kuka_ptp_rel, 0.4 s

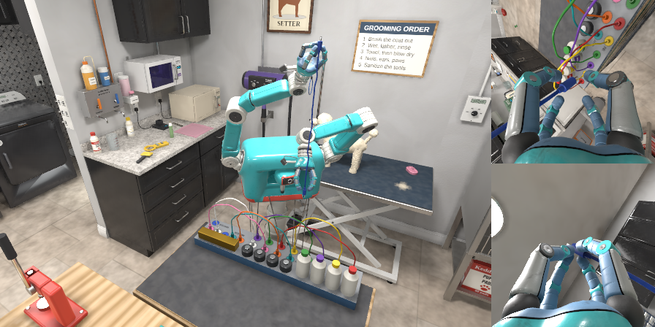R joints 159 33 -99 60 24 -53 -39, 415 2 1802, 67 7 74, 44 76 -48, 10, tips 0 -6 120, 15 0 122, 0 17 122, -8 0 123. L joints 141 43 -94 106 -77 69 -55, 419 8 1258, 59 -11 -80, -69 -58 -43, 44, tips 0 29 123, 29 0 123, 0 -29 123, -29 0 123. Torso joints 468. Base. Camera 1381 -332 1923, -87 9 -48, 11 99 -1

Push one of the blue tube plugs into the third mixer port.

R: GRIP(5.7)
L: PTP_REL {A1 -0.67, A2 -0.46, A3 -0.35, A4 -0.61, A5 -0.64, A6 -0.43, A7 -0.23}
L: GRIP(44.5)
